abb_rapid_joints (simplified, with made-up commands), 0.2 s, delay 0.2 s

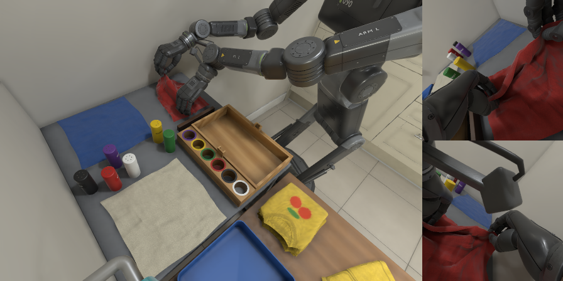R joints 18 25 -11 80 57 -33 -33, 589 -253 84, 44 19 -88, 81 34 48, 0, tips 15 49 120, 22 59 125, 4 57 124, -12 54 122, -28 56 109. L joints 58 -18 -94 37 24 -69 98, 532 -116 14, 3 -2 -100, -93 -37 -2, 15, tips 15 -33 123, 21 -63 126, 4 -63 125, -13 -61 122, -27 -62 109. Torso joints 399. Base. Camera 675 500 608, -25 -57 -78, -95 30 8
T_ROB_R: MoveAbsJ [17.8,25.2,-11.1,80.2,57.1,-32.8,-33.2], v10, fine, tool0;
T_ROB_R: g_MoveTo 0.0;
T_ROB_R: Set_thumb [14.8,48.7,119.9];
T_ROB_R: Set_index [21.7,59.4,125.0];
T_ROB_R: Set_middle [3.9,57.4,124.0];
T_ROB_R: Set_ring [-12.3,54.3,122.0];
T_ROB_R: Set_little [-27.8,56.1,109.2];
T_ROB_L: MoveAbsJ [58.0,-18.2,-93.9,37.3,24.3,-68.8,98.2], v10, fine, tool0;
T_ROB_L: g_MoveTo 14.7;
T_ROB_L: Set_thumb [15.4,-33.3,123.5];
T_ROB_L: Set_index [20.7,-62.7,125.5];
T_ROB_L: Set_middle [4.2,-63.2,125.0];
T_ROB_L: Set_ring [-12.8,-60.6,121.5];
T_ROB_L: Set_little [-27.4,-62.5,109.3];
Set_torso [398.7];
Set_base [0.0,0.0,0.0];

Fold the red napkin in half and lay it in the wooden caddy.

T_ROB_R: MoveAbsJ [17.8,25.2,-11.1,80.3,57.1,-32.8,-33.2], v10, fine, tool0;
T_ROB_R: Set_thumb [18.8,68.6,108.9];
T_ROB_R: Set_index [20.3,42.8,118.6];
T_ROB_R: Set_middle [4.4,50.2,120.9];
T_ROB_R: Set_ring [-12.3,54.3,122.1];
T_ROB_R: Set_little [-27.7,56.1,109.2];
T_ROB_L: MoveAbsJ [57.9,-18.0,-93.8,37.8,24.4,-69.0,98.4], v10, fine, tool0;
T_ROB_L: g_MoveTo 0.0;
T_ROB_L: Set_thumb [16.3,-43.0,121.1];
T_ROB_L: Set_index [20.7,-57.0,123.5];
T_ROB_L: Set_middle [4.2,-58.2,124.0];
T_ROB_L: Set_ring [-12.8,-58.3,121.2];
T_ROB_L: Set_little [-27.4,-59.5,109.3];
